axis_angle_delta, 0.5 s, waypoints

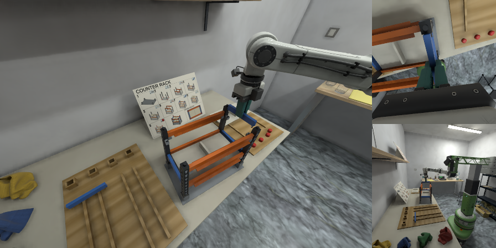R 694 -271 280, -7 1 -100, -16 -99 0, 11. Base. Head -37 43. Camera 508 145 594, 58 -44 -68, -60 -80 0

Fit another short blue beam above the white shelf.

position: -0.3 0.1 -2.7; rotation: -0.23 -0.97 0.00 4.1; gripper: 0.0
base: 0.0 0.0 0.0
head: 0.0 -0.2
